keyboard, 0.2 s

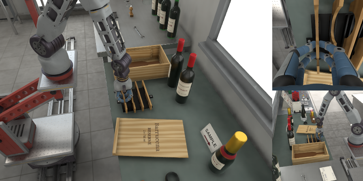R -63 789 685, 0 100 1, 98 0 21, 1, tips 18 -8 145, 18 8 146, -18 8 146, -18 -9 146. Base. Camera 835, 0 73 68, 100 -1 0

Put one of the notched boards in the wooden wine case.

> r32 w3 x1 thumb 0 -1 1
